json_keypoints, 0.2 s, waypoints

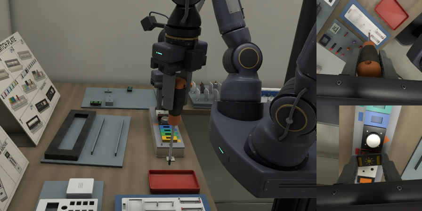R 316 -161 98, -1 0 -100, 97 24 -1, 42. L 364 252 281, 0 0 -100, -79 -61 1, 33. Base. Camera 481 869 529, -12 -91 -38, -99 10 7
{"right": {"points": [316.6, -161.2, 218.4, 285.9, -168.7, 98.6, 346.0, -153.6, 98.2]}, "left": {"points": [364.3, 252.2, 400.7, 342.9, 235.6, 280.8, 384.8, 267.8, 280.6]}, "base": [0.0, 0.0, 0.000]}

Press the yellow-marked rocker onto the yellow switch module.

{"right": {"points": [317.7, -109.7, 219.0, 291.6, -112.8, 99.0, 343.3, -105.5, 98.9]}, "left": {"points": [364.1, 252.1, 401.1, 355.7, 245.5, 281.2, 371.6, 257.7, 281.0]}, "base": [-0.3, 0.3, 0.000]}
